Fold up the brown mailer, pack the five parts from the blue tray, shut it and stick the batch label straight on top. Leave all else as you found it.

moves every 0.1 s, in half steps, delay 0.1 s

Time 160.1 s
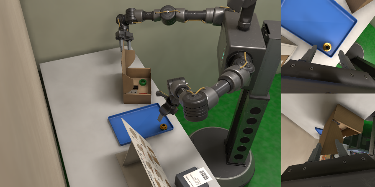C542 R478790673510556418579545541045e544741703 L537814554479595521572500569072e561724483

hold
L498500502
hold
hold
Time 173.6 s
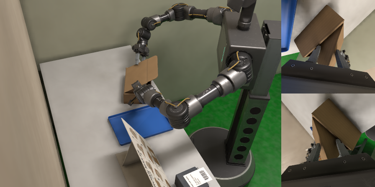C542 R500810662489556418558570541057e565756743 L499809608490556582443429541056e546756504

R465428524531534473527
R463402506534538470500
R478404485536538469500 L505514495
R490408467536538469500
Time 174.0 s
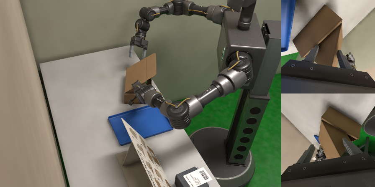C542 R495796665484572433577552538093e562745741 L500809608489555583443428540061e547757503

R507426449536540469500
R525448431536540467500e451408413
R544474416536538467500e457404401
R554486412536538467500e462400386
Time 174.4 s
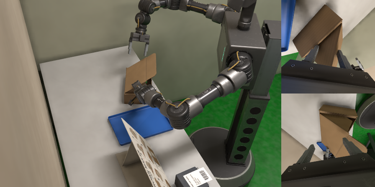C542 R497784655486588455593527524093e553729729 L500809608489555583443428540061e547757503

R559494407536538469500e468404368 L489500488488508503519
R559496407534538470500e476408352 L457478475474520510500
R557518426527530475500e489430377 L427462476459528520500
R550552458515518484500e494476436 L412458500452534525500
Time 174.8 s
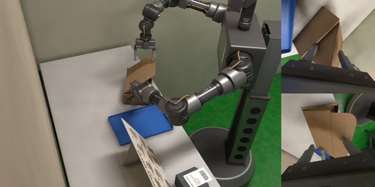C542 R508782638497598478600504504092e547711705 L496807605493562578449431551077e545753505

R543582490e492524494 L421474541453536527500
R538586506 L431494577453536527500
R532584507 L440512596455534527500
R527582500 L441520600455532527500
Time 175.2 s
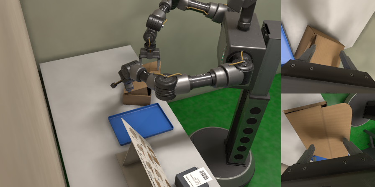C542 R516796635500598482600500499093e545711698 L481804613496581558475443578080e532736528

R520582498 L447530592459528526500
R514582499 L456548586464524523500
R511568502 L473572570475518516500
R504538501 L489594552
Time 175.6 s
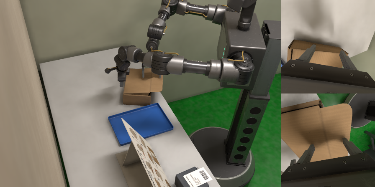C542 R520812635500598482600500499093e543722700 L472812630493592537498462593080e529731566

R502512498 L498588529
L503552512
L499514504
hold
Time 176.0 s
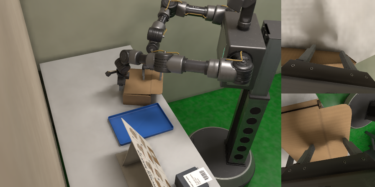C542 R520815635500598482600500499093e543725700 L472825635491593534501465594080e532742582

L500500502498500500500
hold
hold
R503506493502504510500 L505500497500502500500
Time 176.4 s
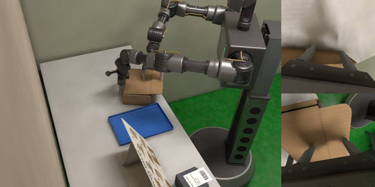C542 R520815635500598482600500499093e543725700 L472825635491594534501466594080e533742583

R505512485502506518500 L513500493500506500500
R507516478501508522500e498506490 L516500490500508500500
R505514476501508522500e497506488 L516498490500508500500
R502514483502504526500e498506490 L511498493
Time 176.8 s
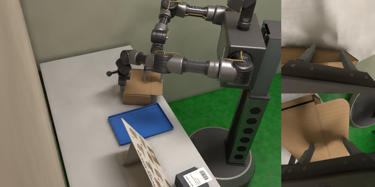C542 R521817632489598483599510495092e543726699 L474825634492594534505466594080e531741579

R498514492500502529500e499508494
R496516499500500529500e499508494
R494516499501500531500
R490518500504500534500
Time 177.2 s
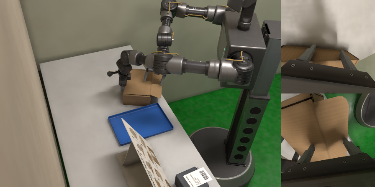C542 R520819631472595484596527494092e543727697 L475825634493594534506467594080e531740577

R486518501502500536504
R486514501502500526500
R490508500500502510517
R502504500499502486500
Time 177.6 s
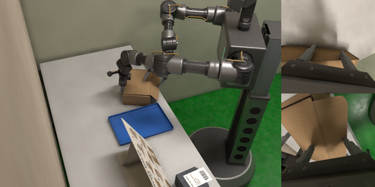C542 R519820631455588485589545495103e542729695 L475825634493594534506466594080e531740577

R515500501500500471500
R522494499498500472500
R527492500500500482500
R518496500499500494500
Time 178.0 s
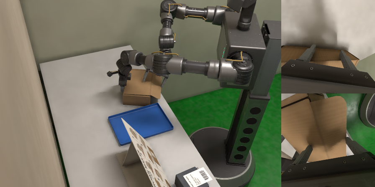C542 R521820631469594485595531494109e542728696 L475825634493594534506466594080e531740577

R508500498500500502500
R496504499499500506500
R490504500
R484502502500500502500
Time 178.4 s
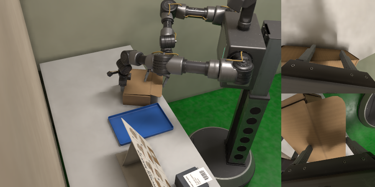C542 R523820631468593485595532494109e542728696 L475825634493594534506466594080e531740577

R486502501
R488500501
hold
R492500500
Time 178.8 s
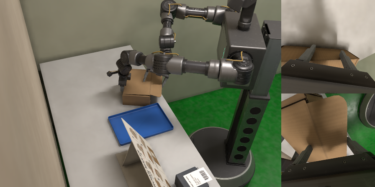C542 R521820631468593485595532495110e542729696 L474825633493594534507466594080e531740577

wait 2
R492504500500502508500
R490506500500502516500e498502490
R485506499501500524500
R482502500502500526500
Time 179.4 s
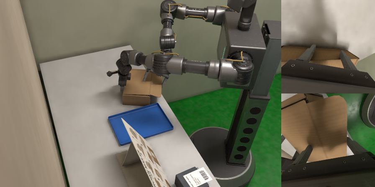C542 R521821631464592485593536494110e542729696 L474825633493594534507466594080e531740577

R480494501501500522500
R478486501500502516500
R474478502
R469472501500502502500
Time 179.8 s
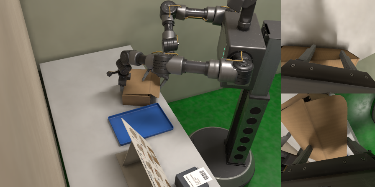C542 R518820631452587486588548495110e542729694 L474825633493594534507466594080e531740577

R464468502498500492500
R457470502498500484492 L505502503
R455472502498500484500
R455478502497502486490
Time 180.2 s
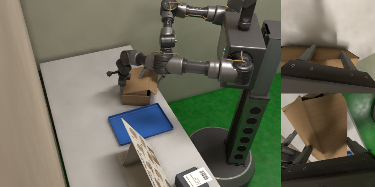C542 R514815631455588486589544495109e543725696 L474824633493594534507466594080e531740577

R464490502498502490490
R467496501499502494490
R472504502499502496490
R474508502499502496490e500502498
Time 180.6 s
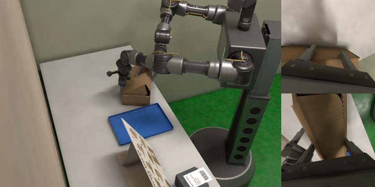C542 R506810632457589486590543495093e543722697 L474825633493594534507467594080e531740577

R484510502
R492508502498500492496
hold
R500506500
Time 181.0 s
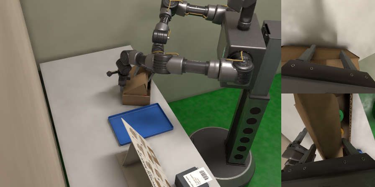C542 R503810632457589486590543495083e543722696 L474825633493594534507467594080e531740577

R500506500499502496500
hold
hold
hold
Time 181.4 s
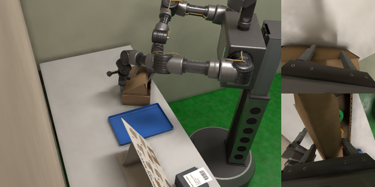C542 R503810632457589486590542495082e543722696 L474825633493594534507467594080e531740577

R505508495498500492490
R508512490499500488500
R512518489498500474500
R512518491496500466500 L500496500
R511516495496500464500 L492472492
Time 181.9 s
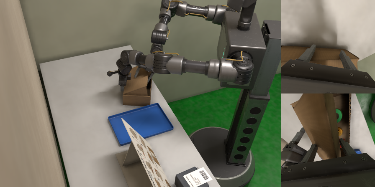C542 R503812631463592486593537494073e543723695 L475825634493594534507467594080e531740577

R512512497497500468500 L485446479500498500460
R510512498497500470500 L484438458496496501460
R510514498497500470516 L490452439489494498460
R516522496498500466500 L494464428485494497460
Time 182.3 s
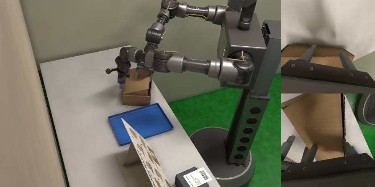C542 R505812630480597484598519494076e542724693 L473817630492594533506467594070e530734574

R522528497497500462527 L495468425483492498460
R518520498497500468500 L508472426483492498460e495456450
R520514499497500476500 L524476427483492498500e497454441
R516508498499500486500 L539484430483492498500
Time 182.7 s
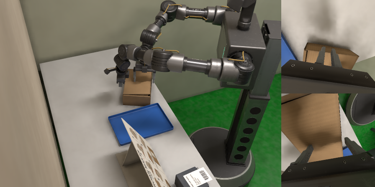C542 R508816630499598483600500494104e542727690 L473811617492597523501477597012e529727566

R512504499 L549490436483492498500
R504486501 L557498442483492498500
R502472508502500498460 L560502449483492498500
R491474541508500500460e503466514 L568510466483492498500
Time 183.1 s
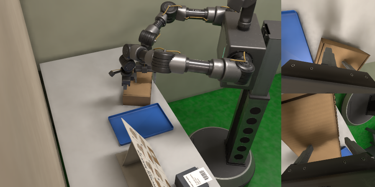C542 R510816630505598482600494494104e542728689 L481808604492599512495487599000e529720554

R481490580515500503460 L571516486484492500500
R473502607519500504460 L566532503485494499500
R470508611520500506462 L556542510489494498500
R471512609520500506500 L535534508493496497500
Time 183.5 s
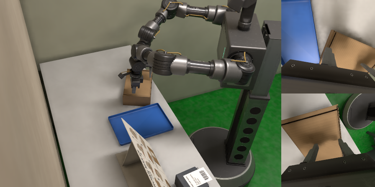C542 R507813641503599490600496493058e542723692 L494811600492600502490497599000e529719550

R475518596519498504500 L515516503
R484522563513498503500 L502510500
R494524526 L500516500
R499524504 L500524500
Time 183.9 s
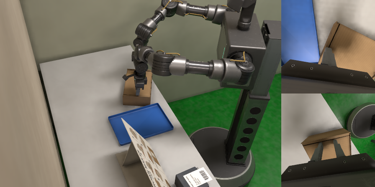C542 R502816660501600501600499494035e543723697 L498816601493600499488500599000e529722552

R500522500 L500524500
R500524500 L500524498
L500524498
hold
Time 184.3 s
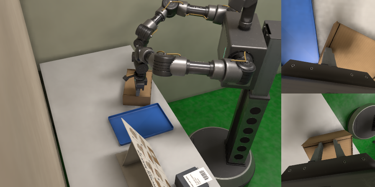C542 R502817660499600502600501494035e543724697 L498817601492600499488500599000e528723553

hold
hold
R499480506 L500482492
R500442516494498499479e512452536 L502446483505502497535
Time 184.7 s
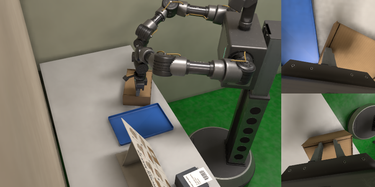C542 R502817660499600502600501494035e543724697 L498817601492600499488500599000e528724553

R498416535477490507500 L502434471525504501500
R504416552458480516500 L510444461546506504500e527484338
R505428569445476519500 L513464450559506505500
R502440571445476519500 L510472446565508506500
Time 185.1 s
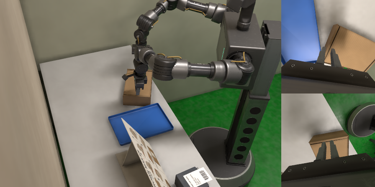C542 R502806666496599489600504500014e547716712 L499808597492599512491487599025e531719537

R497464552461482511500 L506478443565508506500
R499484523 L505478441562508504500
L505484458542506505500
hold
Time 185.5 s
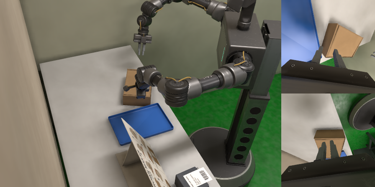C542 R502798676491593463599513510014e558717735 L500803587490586550496449586035e544727503

L500498500
R500504508
hold
hold
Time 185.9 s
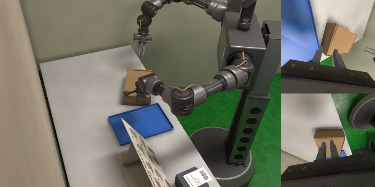C542 R502797676491593463599513510014e558717735 L501802584489581558498442581035e547730497

hold
R501500494 L501502494
hold
R500500498
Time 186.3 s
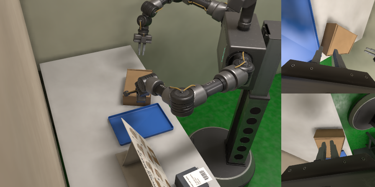C542 R502797675491593464599513510014e558717735 L501802584489581558498442581035e547730497

L502500498
L502500498
hold
B500500501
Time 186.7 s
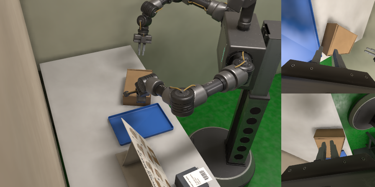C542 R502797675491593464599513510014e558717735 L501803583489581558498442581035e548730497

B500500509
B500500523
R501500496 L499500496 B500500540
R500500492 L501500494 B500500554
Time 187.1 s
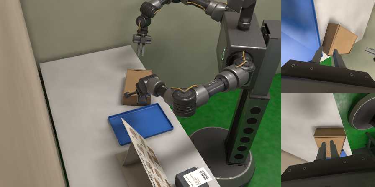C542 R500797672492593463598513512014e555717732 L502802580488581557496442581035e551730494

L501500494 B500500565
L501500496 B500500571
B499500574
R500500500 B499500573
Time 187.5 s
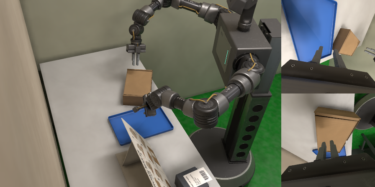C542 R493797644499593462595513530014e536717714 L511803554478581554482442579035e574730479

B500500569
B500500562
B500500550
R499500504 B499500535
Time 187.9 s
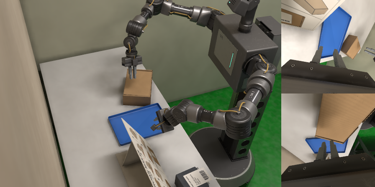C542 R491797612506593463587513548014e519717689 L526803528467581549466442574035e603730467

R501498506 B499500519
L499498506500500500500
R499500506
L497500503
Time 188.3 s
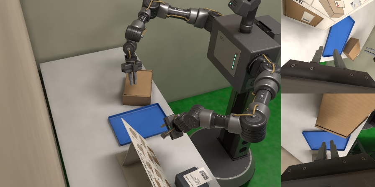C542 R492797602509593464583513554014e514717681 L533802520464581547461442571035e614730465

hold
hold
hold
hold
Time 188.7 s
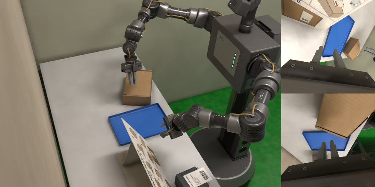C542 R492797603509593464583513554014e514717681 L532803520464581547461441571035e614730465

hold
hold
hold
R501500546500514498500 L536506472511488507500
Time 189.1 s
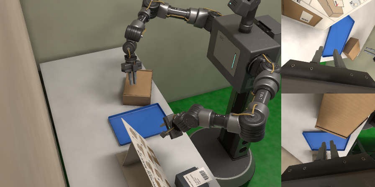C542 R492798603509593464583513554014e514717681 L532802521464581547461442571035e614730465

R504500592500528498500 L571512446519478513500
R505498625499538496500 L602516425526470519500
R510494624499538498500 L604512425528470521500
R506498623499538496500e542504620 L602514425528468519500
